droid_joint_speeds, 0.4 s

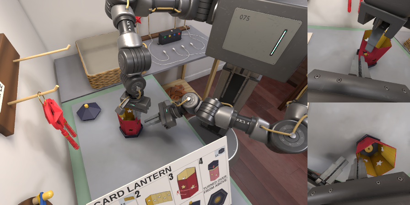R joints 106 30 -123 96 -64 11 139, 547 -266 139, 0 -1 -100, 28 -96 1, 1. L joints 61 -1 -91 89 -12 -50 79, 537 -219 120, 60 -63 -50, -73 -69 0, 4. Torso joints 757. Base. Camera 838 48 717, -52 -40 -76, -60 80 -1

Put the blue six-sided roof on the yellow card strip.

[0.02, 0.00, 0.01, 0.03, -0.01, 0.00, 0.02, 0.88, 0.00, 0.01, 0.00, 0.02, 0.01, -0.01, 0.00, 0.94, 0.001, 0.000, 0.000, 0.000]
